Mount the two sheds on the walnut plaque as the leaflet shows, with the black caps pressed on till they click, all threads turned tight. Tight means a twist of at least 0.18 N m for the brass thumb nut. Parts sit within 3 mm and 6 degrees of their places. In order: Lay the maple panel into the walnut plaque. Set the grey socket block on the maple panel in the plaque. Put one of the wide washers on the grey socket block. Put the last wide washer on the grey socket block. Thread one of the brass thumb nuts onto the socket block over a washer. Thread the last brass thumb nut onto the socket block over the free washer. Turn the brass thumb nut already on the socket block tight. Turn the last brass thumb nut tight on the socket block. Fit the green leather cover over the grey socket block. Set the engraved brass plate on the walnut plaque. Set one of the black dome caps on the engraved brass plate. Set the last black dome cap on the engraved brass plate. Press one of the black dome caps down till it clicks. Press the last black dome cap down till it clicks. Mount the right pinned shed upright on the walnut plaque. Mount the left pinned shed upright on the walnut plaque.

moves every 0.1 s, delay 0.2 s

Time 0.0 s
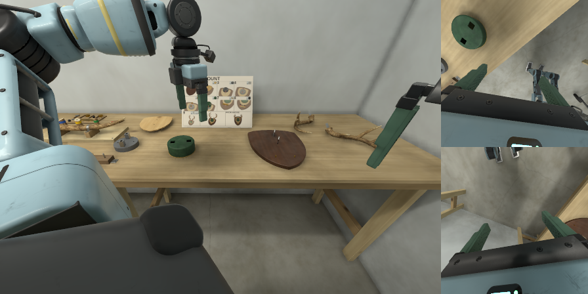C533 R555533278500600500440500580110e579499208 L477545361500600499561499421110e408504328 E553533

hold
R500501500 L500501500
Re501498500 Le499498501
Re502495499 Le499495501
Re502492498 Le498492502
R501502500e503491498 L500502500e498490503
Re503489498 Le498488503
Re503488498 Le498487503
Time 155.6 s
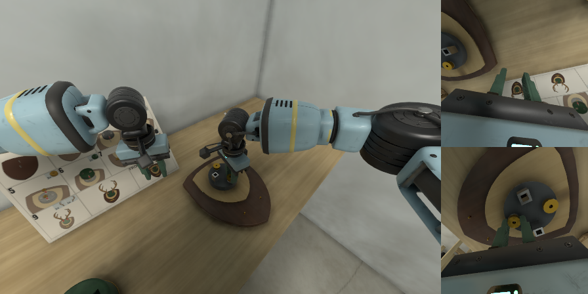C542 R507614335500600499471501596024e574542302 L451596323500600500403500477033e383540286 E500542

R499500499500557500500
R499501499500557500500
R499501499500557500500e498494500
R499501500500557500500
R499501500500557499500
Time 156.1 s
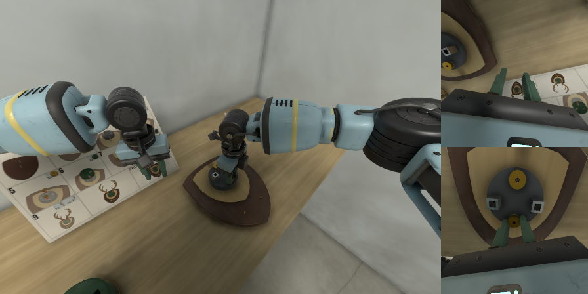C542 R507614335500600500576500565024e574540302 L451596323500600500403500477033e383540286 E500542

R499501500501557499500
R499501501501557500500
R499501501500558500500
R499501501500557500500e495494500
R499501501500557500500
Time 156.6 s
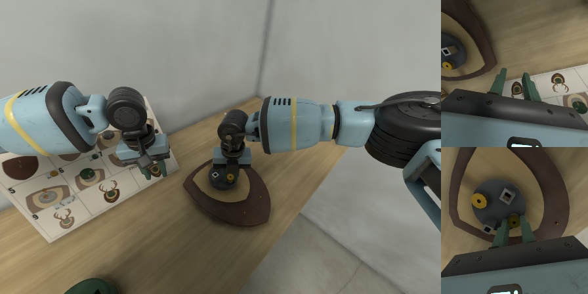C542 R506614334500600500597500476024e573538302 L451596323500600500403500477033e383540286 E500542

R499501502500557499500
R500501502500557499500
R500501502501556500500
R500501502501547500500
R501501501500535500500
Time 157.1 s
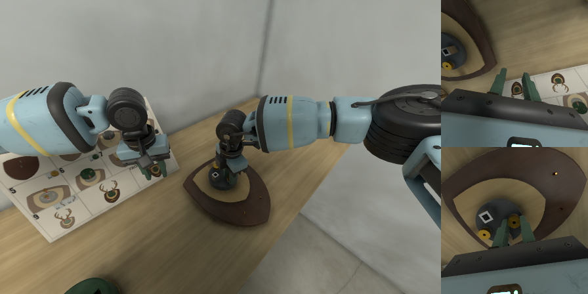C542 R506614335500600501529500404024e571536302 L451596323500600500403500477033e383540286 E500542

R501500501500520500500
hold
hold
hold
R501500500500487499510
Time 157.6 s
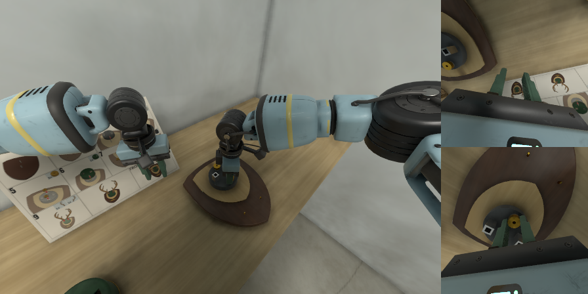C542 R506614335500600501496501400024e571535302 L451596323500600500403500477033e383540286 E500542

R501500499500472499508
R500500499500458500500e502501500
R500500499500449500500
R500500499500445500500
R501500498499443500500
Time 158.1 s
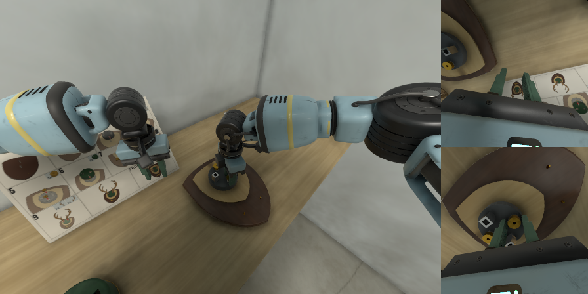C542 R506614335501600501550500413032e571536302 L451596323500600500403500477033e383540285 E500542

R501500498499443500500 L500500500
R501501499500443500500
R501500500500443500500e502503500
R502500500500443500500
R502500501500443500500
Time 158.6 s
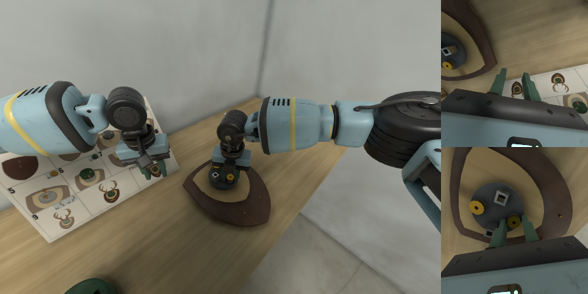C542 R506614334501600501600499500032e573539302 L451596323500600500403500477033e383540285 E500542

R502501500499443500500
R501500501499443500500e501502500
R501500501500443500500
R500500501500443500500
R500500501499443500500
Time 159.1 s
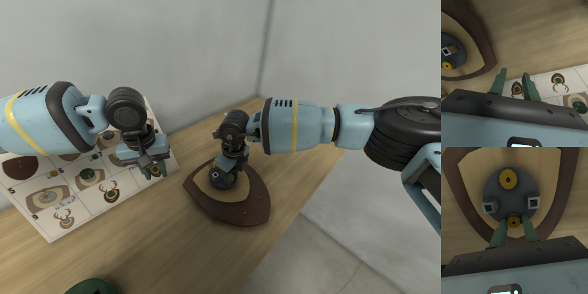C542 R507614335500600500549499587032e574541302 L451596323500600500403500477033e383540285 E500542

R500500502499443500500
R500500502500444500500e500501500
R500500502500444501500
R499499501499443500500
R499500501499443500500
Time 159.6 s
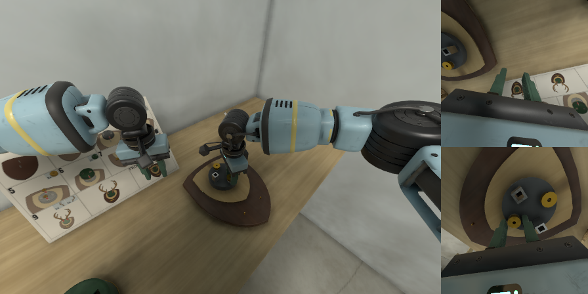C542 R507614335500600500440500580032e574543302 L451596323500600500403500477033e383540285 E500542

R498500501500443500500
R499501501500443500500e499500500
R499500500500443500500
R498500500500443500500
R498500499500445500500
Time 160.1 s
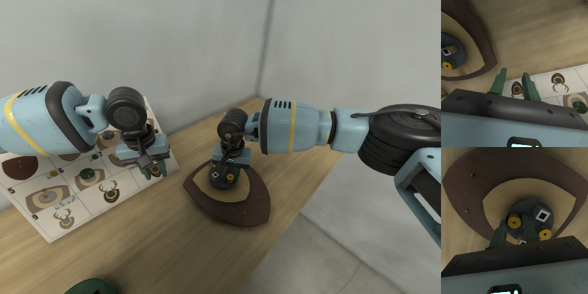C542 R507614336501600500400501498032e574544302 L451596323500600500403500477033e383540285 E500542

R499500500499454500500
R499500500499465500500
R499500500500481500500
R500500500500493500500
hold
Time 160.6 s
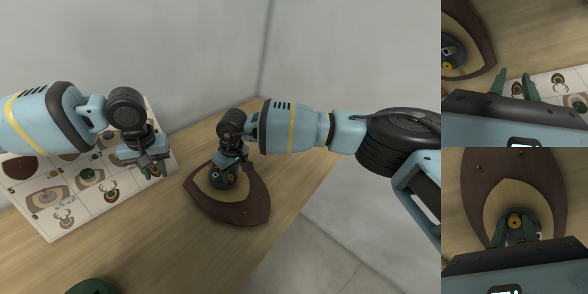C542 R506614336501600500427501432032e573545303 L451596323500600500403500477033e383540285 E500542

hold
R500500500500513500488
R501500500501528500500e500496500
R502500500501541500500
R502500500500551500500
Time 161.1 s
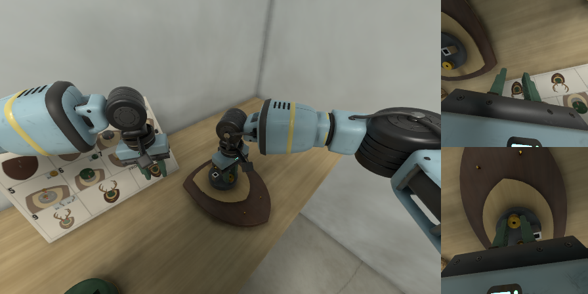C542 R506614336501600500416501446024e573545303 L451596323500600500403500477033e383540285 E500542

R502500499500556500495
R502500499500557500500
R502500498500557500500e501495500
R502500498500557500500
R502500497500557499500
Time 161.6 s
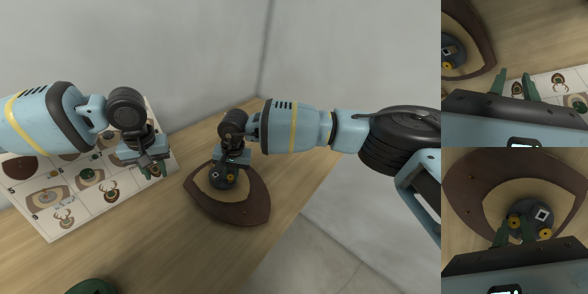C542 R507614335500600500409500542024e574544302 L451596323500600500403500477033e383540285 E500542

R501500497500556500500
R501500497500556500500
R500500497500557500500e500495499
R500500496499557500500
R499500496500557500500
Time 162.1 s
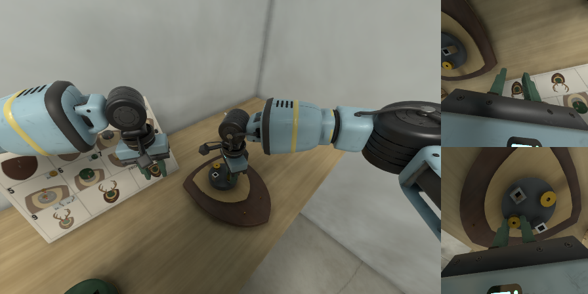C542 R507614335500600500491500600024e575542302 L451596323500600500403500477033e383540285 E500542

R499500497500557500500
R498500497500557500500
R498500497500557500500e497494500
R498500498500557500500
R497500498500556500500
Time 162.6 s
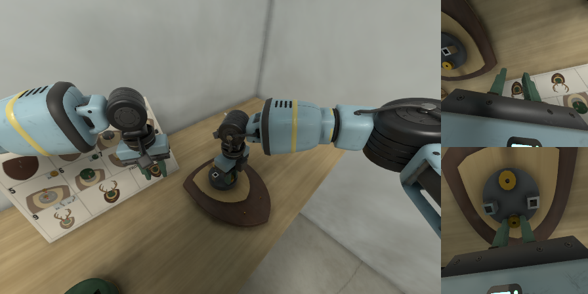C542 R507614334500600501583499556024e574540302 L451596323500600500403500477033e383540285 E500542

R497501499500556500500
R497501500500557500500
R497501500500557500500e496494500
R498501501500557500500
R498501501500557500500
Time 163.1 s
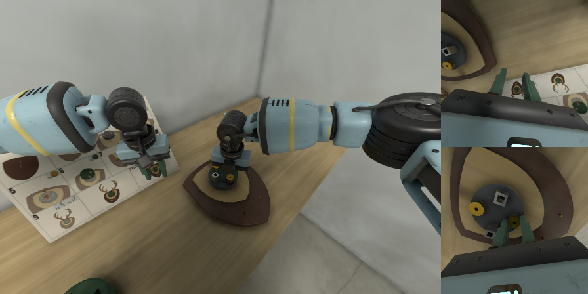C542 R506614335501600501590500457024e572538302 L451596323500600500403500477033e383540286 E500542

R498501502501557500500
R499501502501555500500
R499501502500547500500
R499501502500535500500e497494499
R500500501501519500500
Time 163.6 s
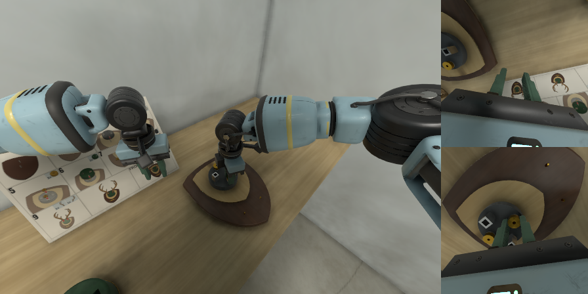C542 R506614335501600500513500401024e570536302 L451596323500600500403500477033e383540286 E500542

R500500501501507500500
hold
hold
R500500500500487501510
R500500500500472501508
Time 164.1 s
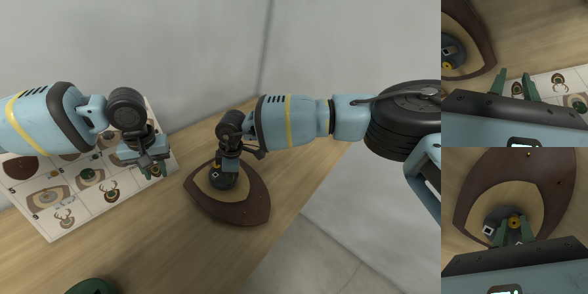C542 R506614335501600500496500400024e570535302 L451596323500600500403500477033e383540286 E500542

R500501499500458500500
R500500499500449500500
R500500499500444500500
R501500499500443500500
R501500499500443500500
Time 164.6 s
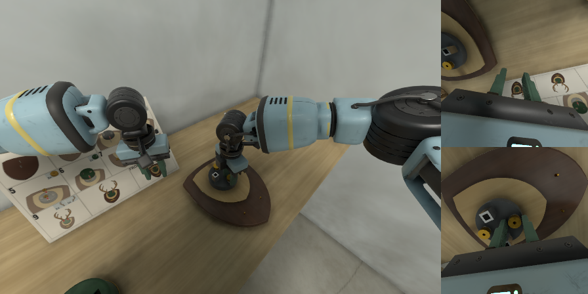C542 R506614335500600500567500425032e572538302 L451596323500600500403500477033e383540286 E500542

R501500499500443500500e502502500
R501500499500443500500
R502500500500444500500
R502500500500443500500
R501501501500443500500
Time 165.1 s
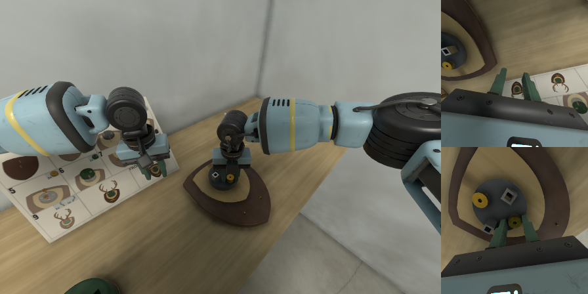C542 R506614334500600501598500521032e573540302 L451596323500600500403500477033e383540286 E500542

R501500501500443500500e501501500
R501500501499443500500
R501500501499442500500
R500500501500443500500
R500500502500443500500
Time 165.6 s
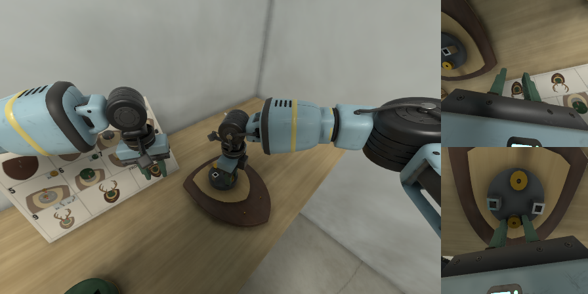C542 R507614335500600500520500598032e574542302 L451596323500600500403500477033e383540285 E500542

R500500502500443500500
R499500501500443500500e499501500
R499500501500443500500
R499500501499443500500
R499501501499443500500
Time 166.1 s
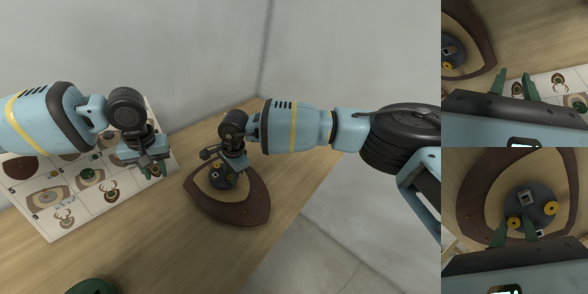C542 R507614336501600500432500573032e574543303 L451596323500600500403500477033e383540286 E500542

R498500501500443500500
R499500500500443500500e499499500
R499500500500443500500
R499500500500445500500
R499500499499453500500
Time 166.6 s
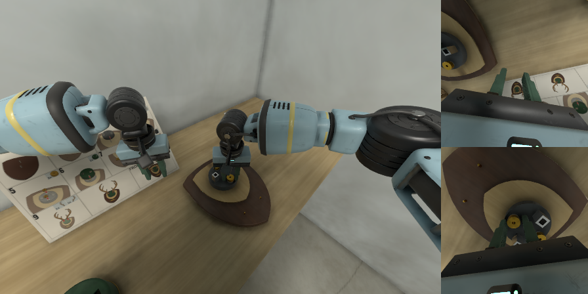C542 R506614336501600500402501478032e573545303 L451596323500600500403500477033e383540286 E500542

R499499499499465500500
R499500500500481500500
R499501500500493500500
hold
R500500500
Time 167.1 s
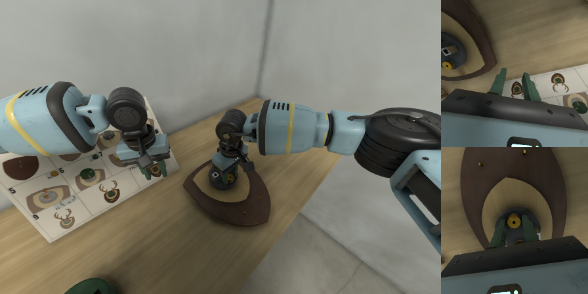C542 R506615336501600500428501431032e573546303 L451596323500600500403500477033e383540286 E500542

R501500500500503500488
R501500500500513500500
R501500501500526500500
R501500501500541500500e500496500
R502500501501551500496
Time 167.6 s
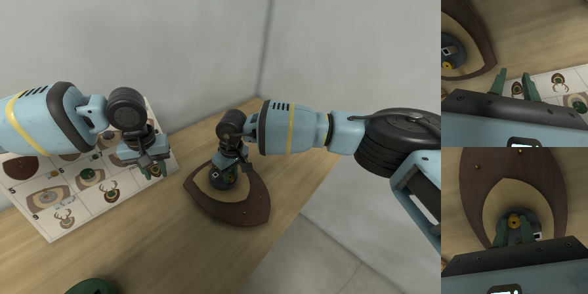C542 R506615336501600500416501446024e573546303 L451596323500600500403500477033e383540286 E500542

R502500500501556500500
R502500500500557500500
R502500500500557500500
R502500499500557500500
R502500499500557500500e501495500
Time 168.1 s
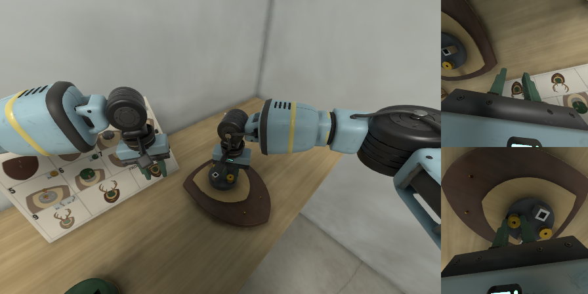C542 R507614336500600500409501542024e574544303 L451596323500600500403500477033e383540286 E500542

R502500499500557499500
R502500498500557499500
R501500498500557500500
R501500498500557500500
R501500498500557500500
